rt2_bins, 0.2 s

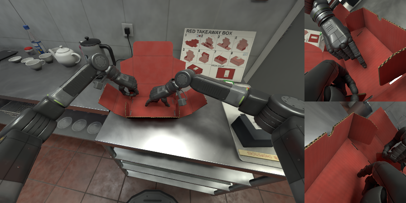R 561 -21 812, 18 3 -98, 0 100 3, 76, tips 14 -17 120, 15 104 124, 6 44 74, -10 40 66, -21 39 60. L 590 116 854, 13 -1 -99, 1 100 -1, 0, tips 16 -36 106, 19 -50 108, 7 -44 65, -9 -40 58, -21 -39 53. Base. Head 0 38. Camera 150 1 1276, 69 0 -73, 1 -100 0

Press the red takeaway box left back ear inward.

0 128 128 128 128 128 128 94 128 128 128 128 126 129 128 128 128 128 128 128 128 128 128 127 128 127 128 128 128 255 128 128 128 128 128 128 128 127 127 128 128 128 128 128 128 128 128 128 128 128
